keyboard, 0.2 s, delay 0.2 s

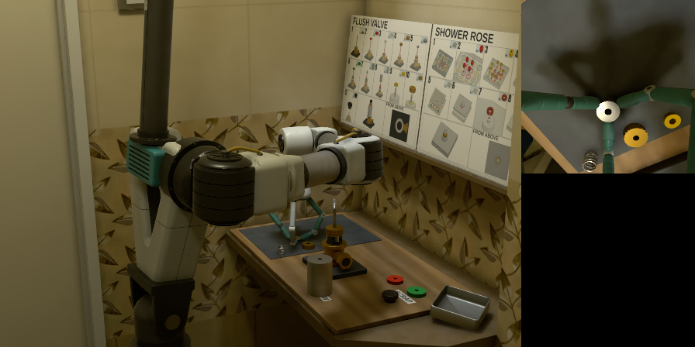R 78 731 1825, 0 100 0, 79 0 -62, 25, tips 0 -18 167, 16 10 168, -17 10 167. Camera 727, -1 27 96, 100 2 0

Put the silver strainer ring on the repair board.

> z16 thumb 0 -5 0 index 5 2 0 middle -5 2 0
